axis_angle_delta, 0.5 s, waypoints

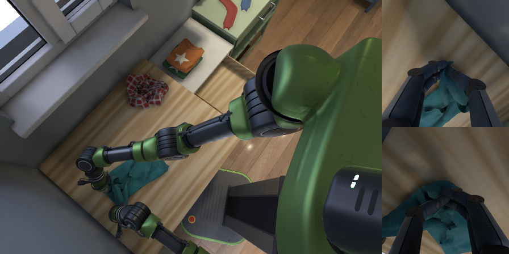R 593 15 804, 6 3 -100, 44 -90 0, 0, tips 0 -1 140, 12 3 144, -12 3 144. L 476 129 817, 11 9 -99, 99 9 12, 0, tips 0 7 145, 12 -4 146, -12 -5 147. Base. Camera 235 4 1918, 3 -28 -96, -98 -20 3

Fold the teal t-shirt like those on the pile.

right position: 0.2 -0.1 1.4; rotation: 0.20 -0.66 0.72 3.6; thumb: 0.0 1.4 -0.8; index: 0.0 -1.3 -0.7; middle: 0.0 -1.2 -0.6
left position: -0.2 0.0 0.7; rotation: -0.95 0.32 -0.02 0.3; thumb: 0.0 -2.5 -1.5; index: 0.0 2.0 -1.1; middle: 0.0 2.1 -1.1
base: 0.0 0.0 0.0
